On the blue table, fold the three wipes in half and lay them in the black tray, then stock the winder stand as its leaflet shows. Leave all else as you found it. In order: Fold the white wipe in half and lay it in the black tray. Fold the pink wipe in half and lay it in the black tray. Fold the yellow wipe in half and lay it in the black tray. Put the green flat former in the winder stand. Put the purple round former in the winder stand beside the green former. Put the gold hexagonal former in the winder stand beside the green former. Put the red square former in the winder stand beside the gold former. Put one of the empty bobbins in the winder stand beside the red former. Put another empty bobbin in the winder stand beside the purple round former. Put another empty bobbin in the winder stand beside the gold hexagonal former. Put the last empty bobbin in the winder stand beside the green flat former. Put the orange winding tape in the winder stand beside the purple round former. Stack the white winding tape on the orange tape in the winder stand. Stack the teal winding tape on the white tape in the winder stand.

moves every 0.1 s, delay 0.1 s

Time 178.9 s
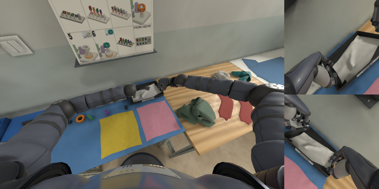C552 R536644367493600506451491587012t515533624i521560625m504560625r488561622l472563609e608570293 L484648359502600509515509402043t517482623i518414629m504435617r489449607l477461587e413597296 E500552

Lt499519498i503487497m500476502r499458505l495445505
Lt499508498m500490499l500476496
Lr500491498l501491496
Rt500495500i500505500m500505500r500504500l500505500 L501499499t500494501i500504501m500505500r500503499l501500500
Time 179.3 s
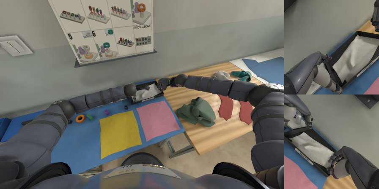C552 R536644367493600506451491587012t515533624i521560625m504560625r488561622l472563609e608570293 L484648359502600509515509402096t515511623i521396625m504396625r487396622l472400605e413597296 E500552

R502501496t500488500i500512500m500512500r500509500l500512500 L502500495t500488501i500512501m500512500r500512500l500507503
R503502491r500509500l501509500 L504501490499499500500t500488501m500512500r500512500l500511504
R505503487499501500500r500508500l500507500 L507502485t500489500i500507499m500512500r500512500l500511504
R506503484 L509502481499500500500t500489500i500507499m500512500r500512500l500513501
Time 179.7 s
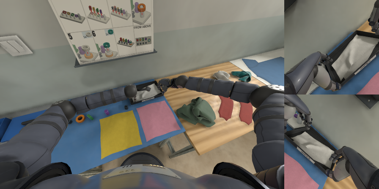C552 R537645364493600506451491587033t515523624i521571625m504571625r488570622l473573609e610570292 L485648356502600508516508402078t515500625i521408626m504406625r488406622l473411609e413598296 E500552

R507503483499500499500 L509502480t500489500i500510500m500512500r500512500
R507504483 L508502480499500500500t500489500i500511500m500512500r500512500e503503499
R507505483 L508502480t500490500i500511500m500512500r500511500l499500499
R507504483499500499500 L509502480499500500500t500490500i500511500m500505500r500505500l499504500
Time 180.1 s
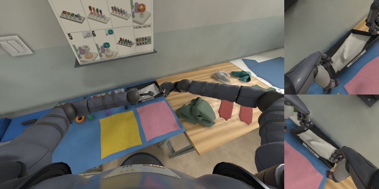C552 R540646357494600505452493587036t515522624i521572625m504572625r487573622l472575610e614571288 L489649347502600507516507402052t515487625i521419626m504421625r488421622l473421609e414600295 E500552

R506504483 L509503479t500497500i500505500m500504500r500505500
R506504482499500500500 L509502480499500500500t500497500i500504500r500502500
R507504482499500500500 L509502480498500500500i500502500m500503500
R507504483499500499500 L509502480t500493499i500505499m500503500
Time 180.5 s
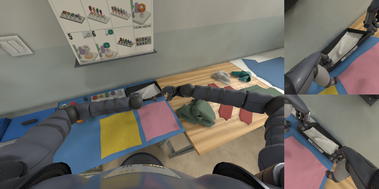C552 R543648349494600504452494587036t515522624i521572625m504572625r487573622l472575610e618572283 L493650338502600506516505401039t515481625i521427626m504427625r488427622l472425609e416603293 E500552

R506504483 L509502480t500499500i500501500m500501500e507504500
R506504483499500500500e507496492 L509503480499500500500m500499500
R507504484498500500500e507495492 L509502480498500500500t500502500i500498500
R507503484499500499500 L509503479
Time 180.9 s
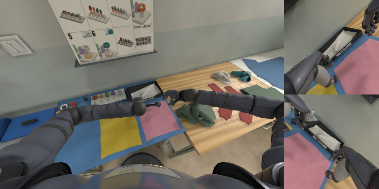C552 R546650342495600502452496587036t515522624i521572625m504572625r487573622l472575610e622572278 L497651329502600504516504401035t515478625i521428626m504428625r488427622l472425609e419605293 E500552

R507504482499500499500 L509502480
R506504482 L509502480499500500500
R506504483499500499500 L509502480
R506504484 L509502480499500500500
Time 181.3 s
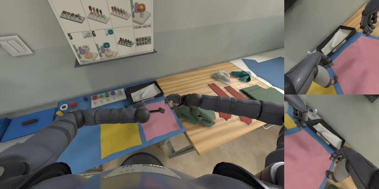C552 R549652334496600501452497588036t515522624i521572625m504572625r487573622l472575610e625572273 L501652320502600503516502401036t515479624i521428625m504427625r488427622l472425609e423609291 E500552

R506504485499500500500 L508503481499500501500
R506503486499500500500 L507502484499500501500e508504499
R504502489 L505501488499500500500e506502500
R502502493 L503501492
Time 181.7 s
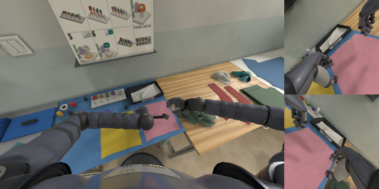C552 R552653328497600500452498588036t515522624i521572625m504572625r487573622l472575610e628572268 L505653313502600502516501401036t515479624i521428625m504427625r488427622l472425609e427612290 E500552

R501501497 L502501496
hold
hold
R500503500 L500503500
R500507499 L500507500
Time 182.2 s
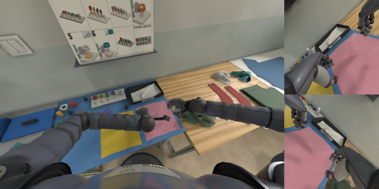C552 R552653326497600500452498588036t515522624i521572625m504572625r487573622l472575610e629572267 L505653311502600501516501401036t515479624i521428625m504427625r488427622l472425609e428612289 E500552

R500511499 L500511499
R500513500500499499500 L500513499
R501514499 L500514500
R501513499 L500514500
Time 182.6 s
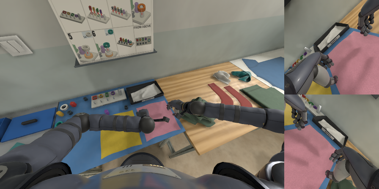C552 R552658326497600500451499587036t515522624i521572625m504572625r487573622l472575610e628574268 L505658311502600501516501401036t515479624i521428625m504427625r488427622l472425609e428614288 E500552

R501512499 L500513499
R500511500 L500511499
R500509500 L500508500
R500505500 L500505500e500499501
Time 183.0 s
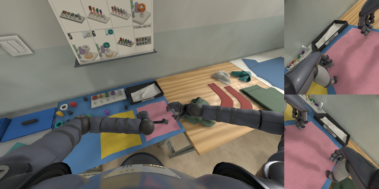C552 R553663326498600500451499587036t515522624i521572625m504572625r487573622l472575610e627577268 L506663311502600501516501401036t515479624i521428625m504427625r488427622l472425609e428615286 E500552

R500502500 L500502500
hold
L500500500
hold
hold
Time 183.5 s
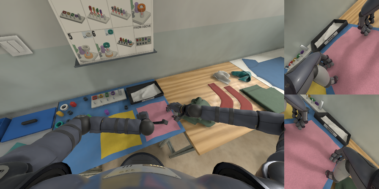C552 R553665326498600500451499587036t515522624i521572625m504572625r487573622l472575610e626578268 L506665311502600501516501401036t515479624i521428625m504427625r488427622l472425609e428615286 E500552

R500502499 L500502500
L500503500
R500502500 L500504500
hold
R500503500 L500504499
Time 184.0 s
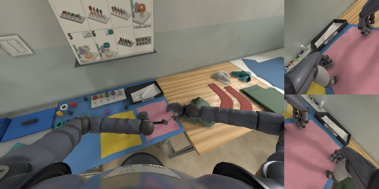C552 R553665326498600500451499587036t515522624i521572625m504572625r487573622l472575610e626578268 L506665311502600501516501401036t515479624i521428625m504428625r488427622l472425609e428615286 E500552

Rt501499501
L500505500
R500504500 Lm500501500
L500504500
R501504500t502499500 Lt501500501
hold
Rt502501500r500497500l500497500 Lt501498500i500502500m500502500r500502500l501502500
Rt501506499i500497499m500499500r500494500l500494500 Lt501494499i500503500r500506500l501506500
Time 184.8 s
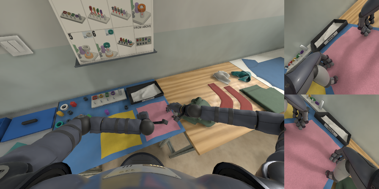C552 R553665326498600500451499587036t514521624i521572625m504572625r487573622l472575610e626578269 L506665311502600501516501401036t514479624i521428625m504428625r488427622l472425609e428615286 E500552

Rt501511498i500495499m500498500 L499505500t502487497i500507499m500503499r500506500
Rt502515497i500492499m500497499 Lt502484497i500507499m500504499l500504500
R500503501i500495499 Lt502486497r500502500l500502500
R500503501m500496499r500499500l500499500 L499504501501500500500t501491499r500502500l500502500
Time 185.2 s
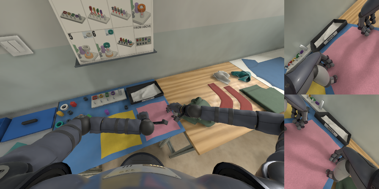C552 R553666326498600500451499587026t515528623i521567624m504572625r488567622l472569610e626579269 L506666311502600501516501401027t515473623i521433625m504429624r488433622l473431609e428616287 E500552

R500503500t500502500i500498500m500496500r500498500l500498500 Lt500499500m500502500r500503500l500503500
R501503499t499499501i500500501 L500504499t500502501m500501501r500503500l500503500
R501504499i500500501r500498500l500498500 L500504499t500503501i500499501r500503500l500503500
Rt499498501r500498500l500498500 Lt500504501
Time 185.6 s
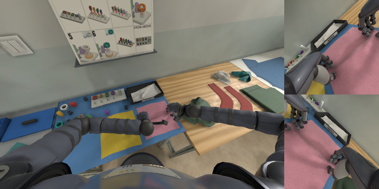C552 R553666326498600501451498587016t516536622i521564624m504569624r488565622l472567610e626579268 L506666311502600503516502401016t516465622i521436624m504432624r488436622l473434609e428616286 E500552

Rt500497501r500498500l500497500 L500505499t499505502i500498501
Rt499496502i500502501m500498501r500498500 Lm500501501r500501500l500501500
R502505498t499495502 Lr500501500
Lm500501501r500502500l500502500
Rm500498500r500499500l500499500 L500505498
Rr500500499l500501500 Lt499505501r500499500l500499500
Rt499494501i500500501m500496500r500503500l500503500 Li500500501m500502500r500496500l500496500
R502505498t499498501i501500500m500499500r500499500l501500500 Lt500500501m501500500r500499500l500499500
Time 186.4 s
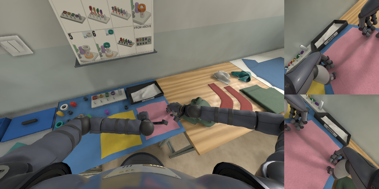C552 R553666326497600501451498587016t516535623i521564625m504568625r488562622l472564610e626579268 L506666311502600503516503401017t516466623i521436625m504433625r488439622l472437609e428616286 E500552

Rt500503500i500498500 L500504498t500496499i500502499m500501500r500501500
R502505498t500505499i500497499m500498499 Lt500495499i500502499m500502500l500503500
Rt500506499i500496499l500499500 Lt500494499i500504499r500502500
Rt501510497i500494498m500495499l500499500 L499505499t501491497i500506499m500504499
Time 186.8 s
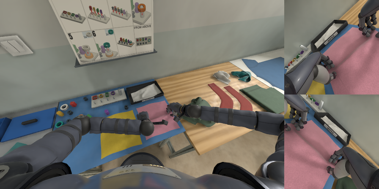C552 R553666326498600501451498587015t516536623i521563625m504569625r488561622l473564610e626579268 L506666311502600503516502401014t516464623i521437625m504433625r488438622l472436609e428616286 E500552

Rt501513495i500493498m500494499 Lt501487495i500507498m500506499
Rt502521491i500490497m500492498r500499500 Lt502480491i499511496m500509498r500501500l500501500
Rt502518492i499491497m500491498l500499500 Lt502483492i499510496
Ri499491496r500499500 L500505497r500501500
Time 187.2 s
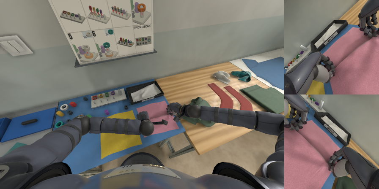C552 R553666326498600501451498587000t516547619i521557623m504566624r488561622l473563610e626579268 L506666311502600503516503401001t516455620i521442624m504436624r488439622l472438609e428615286 E500552

Ri499491496m501493498r500498500l500498500 Lt502484492i500512496m501505499r500502500l500502500
R502504499t503510495i500489496m501494499r500498500l500497500 Lt502484492m501503499r500502500
R501505499t503510495r500498500 Lm500503499r500502500l500502500
Rm500496500r500498500 Lt502483492i499514495m500503499r500502500
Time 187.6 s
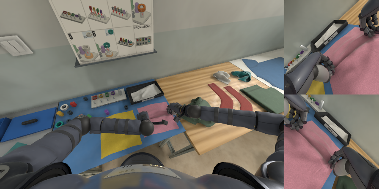C552 R553666326498600501451498587000t515553617i521557623m505560623r488559622l473561610e626579268 L506666311502600503516503401000t516453620i521441624m504442623r488441622l472440609e428616286 E500552

Rt503511495i499488496m500496499r500498500l500498500 Ll500501500
Rr500498500 Lm500503499l500501500
Rt503512494i499487495 Li500515495m500504499r500501500l500501500
Rm500495499r500498500l500499500
R501503499 Lt503483491l500501500
R501501498r500499500 Lt502482491i499516495r500501500
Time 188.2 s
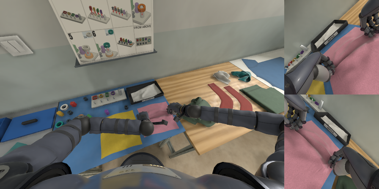C552 R553666326498600501451498587000t515553618i522556624m504558624r488555622l472558610e626579269 L506666311502600503516503401000t516453620i521441624m504443623r488444622l472442609e428616286 E500552

R501498499t502501499i499494498m500501500r500505501l499504500 Lm500503499
R500495500500500500500t501481505i500507500m500511501r500512501l500508500 Lr500501500l501501500
R500492501t500469506i501516501r500515500l500516500 Lt502481490i499516494m500504499r500501500l501502500
R501492500t500469506i500517501m500514501l500511500 Lr500501500
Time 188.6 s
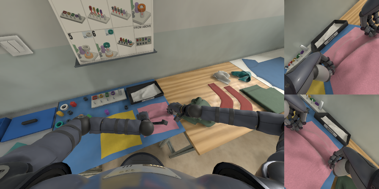C552 R553664326498600500451498587000t515545620i522559624m504562624r488563622l472563610e627578268 L506666311502600503516503401000t516453621i521441625m504444623r488445622l472443609e428616286 E500552

R501494499i499512501m500510501r500509499l501510500 Lt502480490l500501500
R502496497r500506500l500506500 Lr500501500
R502498496r500504500
R502500495 Li498517494
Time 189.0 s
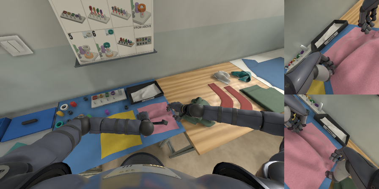C552 R554662325498600501451499587039t515520625i521574625m504574625r488574622l472576610e628577267 L506666311502600503516503401000t517453621i522441625m504445623r488446622l473444609e428616286 E500552

R502501496 Lm501504499l500501500
R502501498
Lt503479489m501504498r500501500
R500500500 Li500518493
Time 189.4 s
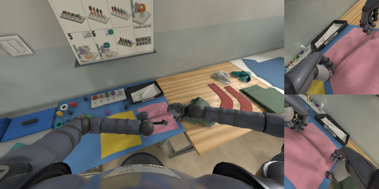C552 R554662323498600501451498587040t515519625i521574625m504575625r488575622l472577610e628576265 L506666311502600503516503401000t516453621i520441625m504445624r488446622l472445609e428616286 E500552

hold
hold
hold
hold
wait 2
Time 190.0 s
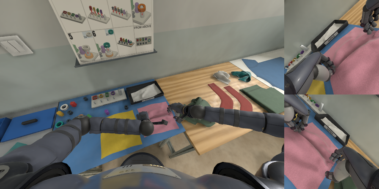C552 R554662323498600501451498587040t515519625i521574625m504575625r488575622l472577610e629576265 L506666311502600503517503401000t517453621i522442625m505445623r488447622l472445609e428616286 E500552

hold
R501501501
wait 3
R500502501501500501500
R500504502
R500505503
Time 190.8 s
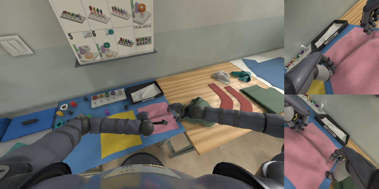C552 R554662323497600501451497587040t515519625i521574625m504575625r488575622l472577610e629577265 L506666311502600503517503401000t517453621i522442625m505445623r488447622l472445609e428616286 E500552

R500505503
R500506503
R500505503501501500500
R500504502
